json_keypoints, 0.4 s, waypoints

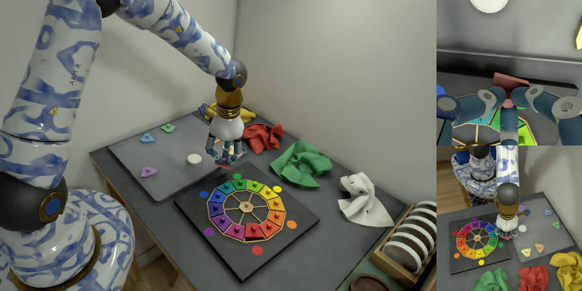R 495 -107 73, 1 -1 -100, 77 -64 1, 7, tips 0 -12 146, 9 5 146, -10 6 146. Base. Camera -47 -406 611, 67 40 -62, 55 -83 6
{"arm": {"points": [493.9, -106.1, 193.2, 485.1, -98.2, 73.0, 505.7, -115.3, 73.3], "thumb": [0.0, -12.3, 146.0], "index": [8.9, 5.4, 146.0], "middle": [-9.9, 5.7, 145.9]}, "base": [0.0, 0.0, 0.000]}

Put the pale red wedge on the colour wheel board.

{"arm": {"points": [425.2, -202.4, 193.2, 416.3, -200.8, 73.1, 435.8, -205.2, 73.3], "thumb": [0.0, -4.6, 142.0], "index": [-0.7, -0.2, 140.1], "middle": [-0.3, 0.3, 140.1]}, "base": [0.1, 0.1, 0.000]}
